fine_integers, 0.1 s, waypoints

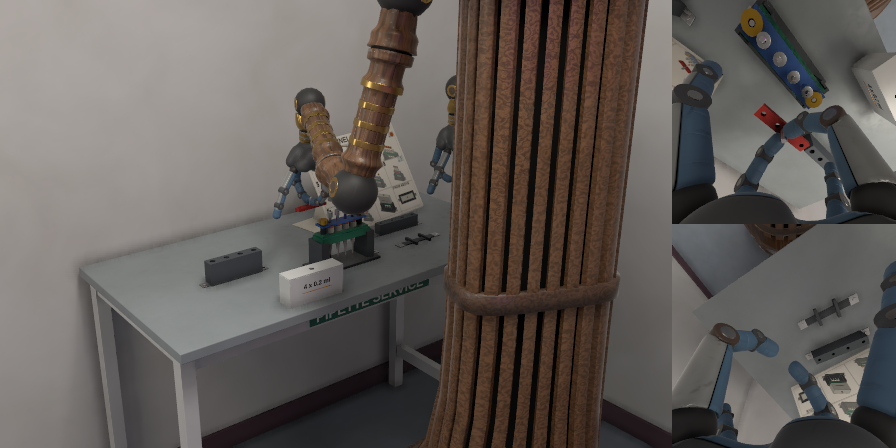R 533 -73 169, 0 0 -100, 77 64 0, 26, tips 0 -23 163, 146 0 157, 0 23 163, -146 0 158. L 452 383 172, 2 0 -100, -89 -46 -2, 4, tips 0 12 162, 115 0 177, 0 -12 163, -117 0 177. Base. Camera -1631 800 909, 91 -21 -35, -23 -97 -1
53329,-7309,16863,13362,28386,-29,2649,0,-2314,16276,14595,2,15729,-4,2295,16275,-14587,2,15768,45186,38254,17154,-26685,16319,-205,450,0,1177,16231,11541,2,17684,-9,-1233,16255,-11687,27,17685,0,0,0

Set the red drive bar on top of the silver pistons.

53376,-7297,16845,13382,28414,20,2557,0,-2253,16270,14540,2,15821,-4,2341,16264,-14578,2,15777,42668,31446,20472,-26383,17014,-71,0,0,526,15706,11511,2,17698,-9,-127,15370,-11646,26,17704,2,-19,1
